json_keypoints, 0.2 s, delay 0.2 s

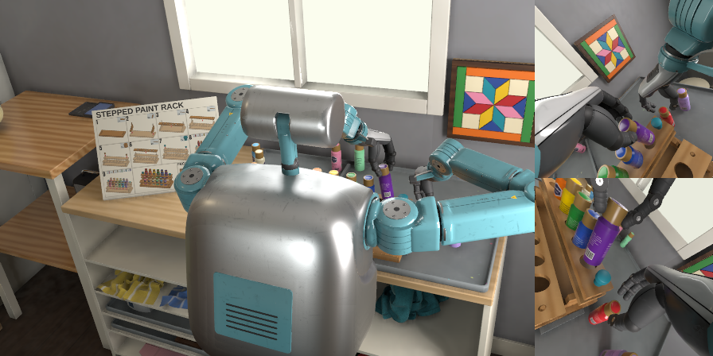R 482 -223 129, 0 0 -100, 87 50 0, 39, tips 15 20 125, 24 74 125, 7 74 126. L 455 -116 229, 0 -17 -98, -94 34 -6, 21, tips 15 -28 124, 24 -64 126, 6 -65 125. Base. Camera -887 -479 1082, 75 40 -53, 41 -91 -10
{"right": {"points": [481.9, -223.3, 248.8, 456.1, -238.0, 128.9, 507.0, -208.6, 128.8], "thumb": [15.2, 20.0, 124.6], "index": [23.6, 73.8, 125.2], "middle": [6.6, 73.6, 125.5]}, "left": {"points": [455.8, -95.2, 347.4, 436.3, -109.2, 228.1, 474.7, -123.0, 230.4], "thumb": [15.2, -28.5, 124.3], "index": [24.1, -63.9, 125.7], "middle": [6.0, -64.8, 125.0]}, "base": [0.0, 0.0, 0.000]}

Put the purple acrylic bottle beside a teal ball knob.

{"right": {"points": [481.8, -223.3, 242.1, 455.9, -237.9, 122.2, 506.9, -208.6, 122.1], "thumb": [15.1, 20.1, 124.7], "index": [23.6, 73.9, 125.1], "middle": [6.6, 73.7, 125.5]}, "left": {"points": [458.6, -92.5, 344.0, 444.8, -111.0, 225.5, 469.2, -119.8, 226.9], "thumb": [16.2, -39.9, 121.6], "index": [22.9, -57.0, 123.7], "middle": [6.0, -60.5, 123.3]}, "base": [0.0, -0.2, 0.000]}
